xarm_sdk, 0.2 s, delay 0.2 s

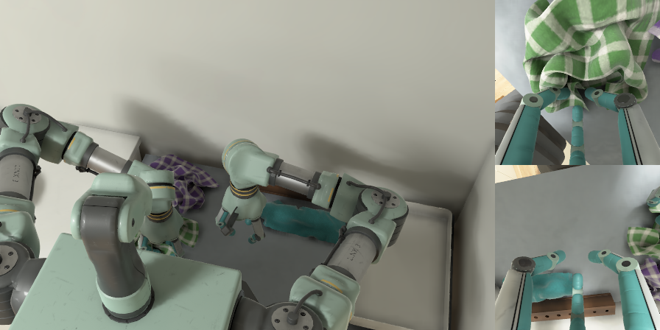R 440 -56 82, -1 0 -100, 63 77 0, 40, tips 0 -30 146, 24 14 146, -24 14 146. L 382 118 19, 0 0 -100, 100 1 0, 27, tips 0 22 146, 19 -11 146, -19 -11 147. Camera -302 -239 1205, 63 15 -76, 24 -97 0
right.set_servo_cartesian([440.0, -55.6, 82.0, -179.7, -0.4, 140.6])
right.set_gripper_position(241)
right.move_thumb(0.0, -29.5, 146.3)
right.move_index(23.6, 13.9, 146.3)
right.move_middle(-23.6, 13.9, 146.2)
left.set_servo_cartesian([381.9, 118.0, 19.4, -179.8, 0.0, 90.5])
left.set_gripper_position(164)
left.move_thumb(0.0, 21.8, 146.1)
left.move_index(18.7, -10.7, 146.3)
left.move_middle(-19.0, -10.8, 146.8)

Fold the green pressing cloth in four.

right.set_servo_cartesian([439.3, -55.5, 81.2, -179.7, -0.5, 140.4])
right.set_gripper_position(258)
right.move_thumb(0.0, -29.9, 147.2)
right.move_index(26.1, 14.6, 147.1)
right.move_middle(-26.1, 14.6, 147.0)
left.set_servo_cartesian([381.9, 117.8, 19.6, -179.8, 0.0, 90.5])
left.set_gripper_position(71)
left.move_thumb(0.0, 13.8, 142.6)
left.move_index(7.7, -4.1, 140.8)
left.move_middle(-7.0, -4.3, 140.3)
